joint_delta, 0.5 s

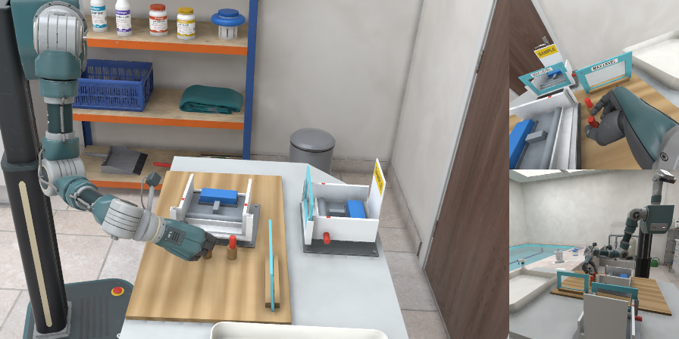R joints -6 11 65 95 65 -76 -1, 363 -488 72, 54 57 -61, 72 -69 -1, 12, tips 15 28 124, 15 66 125, 6 43 74, -10 40 66, -22 39 59. Torso joints 812. Base. Camera 190 -1514 874, 23 83 -51, 97 -24 5

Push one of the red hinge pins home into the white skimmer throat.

R501498499492501506491490t500507500i500493500m500500500r500500500l500500501 B500500500
